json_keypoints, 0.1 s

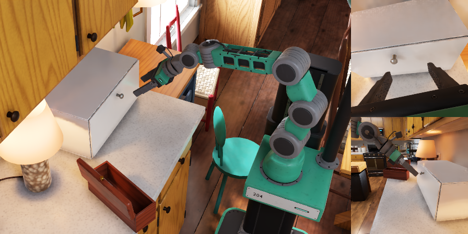R 29 -596 1117, 9 -71 -69, -99 -13 0, 84. Camera 1434 54 2331, -71 -25 -66, -38 93 5
{"arm": {"points": [18.2, -510.8, 1200.0, 80.6, -589.9, 1116.5, -22.6, -603.0, 1116.7]}}

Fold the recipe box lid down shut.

{"arm": {"points": [66.8, -500.5, 1211.5, 139.4, -569.4, 1128.7, 43.8, -597.3, 1127.9]}}
